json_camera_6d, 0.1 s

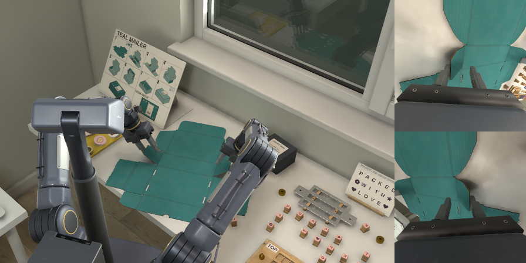R 102 126 1799, -45 57 69, 85 51 13, 43. L -182 73 1859, 45 74 49, 85 -19 -49, 45. Base. Camera 1343, 0 -75 -66
{"right": {"position": [0.102, 0.126, 1.799], "rotation": [0.278, -0.642, 0.714, 0.851, 0.510, 0.128], "gripper": 0.043}, "left": {"position": [-0.182, 0.073, 1.859], "rotation": [0.273, -0.640, 0.718, 0.850, -0.188, -0.492], "gripper": 0.045}, "base": [0.000, 0.000, 0.000]}

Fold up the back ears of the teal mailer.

{"right": {"position": [0.079, 0.109, 1.793], "rotation": [0.274, -0.637, 0.721, 0.838, 0.526, 0.146], "gripper": 0.043}, "left": {"position": [-0.159, 0.065, 1.843], "rotation": [0.275, -0.637, 0.720, 0.840, -0.205, -0.502], "gripper": 0.045}, "base": [0.000, 0.000, 0.000]}
